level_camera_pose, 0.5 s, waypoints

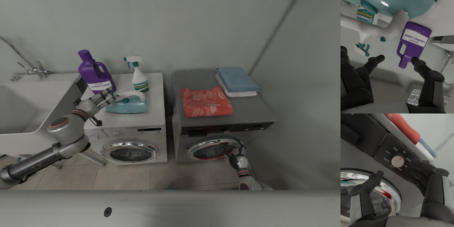R 367 653 282, -7 0 100, 73 -68 5, 62, tips 0 -41 145, 23 38 146, 0 39 146, -23 38 146. L -372 407 422, -6 27 96, -95 28 -14, 61, tips 0 42 145, 23 -102 129, 0 -37 147, -23 -103 129. Base. Head 0 52. Camera 1429, 0 79 61, 100 0 0
R592663321493500600573432505062t500500500i500500500m500500500r500500500 L407602356494527596405528486061t500500500i500500500m500500500r500500500 B500500500 E500500

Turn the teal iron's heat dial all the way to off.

R592663320493500600574433505062m500501500 L417591369507567574400500509056t500497499r500500501
